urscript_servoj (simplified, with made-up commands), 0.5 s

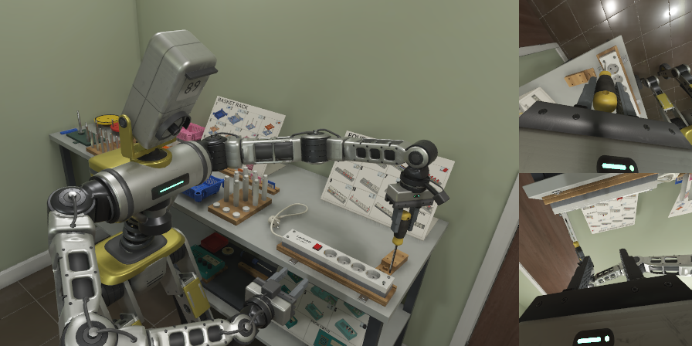R joints 70 29 -98 93 16 27 -129, 426 105 146, 1 100 0, -100 1 -1, 50. L joints 100 35 -84 39 86 -104 -34, 583 375 234, 0 0 -100, -62 -78 0, 33. Torso joints 374. Base. Camera 774 -537 793, -53 72 -45, 79 61 5
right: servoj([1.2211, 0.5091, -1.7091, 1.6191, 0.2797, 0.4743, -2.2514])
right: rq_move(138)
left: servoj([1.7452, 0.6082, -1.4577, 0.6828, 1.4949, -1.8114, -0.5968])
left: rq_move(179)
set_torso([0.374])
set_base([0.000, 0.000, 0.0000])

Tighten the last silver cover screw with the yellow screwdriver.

right: servoj([1.2177, 0.5081, -1.7091, 1.6161, 0.2788, 0.4764, -2.2538])
left: servoj([1.7308, 0.5936, -1.4200, 0.6664, 1.4644, -1.8274, 0.2360])
left: rq_move(202)
set_torso([0.375])
